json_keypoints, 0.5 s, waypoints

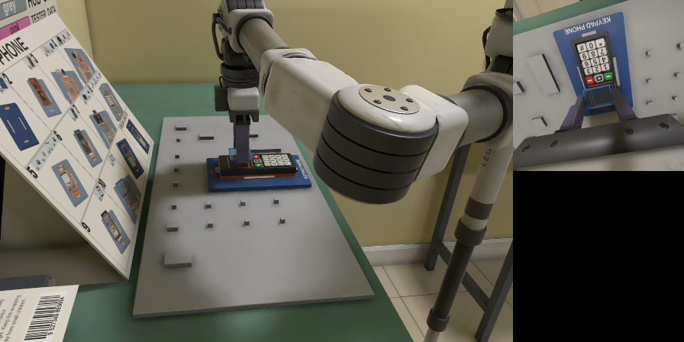R 629 -159 58, 0 0 -100, 1 100 0, 47. Camera 702 520 381, -13 -87 -47, -99 14 3
{"arm": {"points": [628.7, -158.1, 178.1, 628.3, -192.2, 58.2, 628.9, -124.9, 58.0]}}

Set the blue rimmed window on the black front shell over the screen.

{"arm": {"points": [630.6, -150.9, 174.7, 630.3, -182.9, 54.7, 630.9, -118.6, 54.7]}}
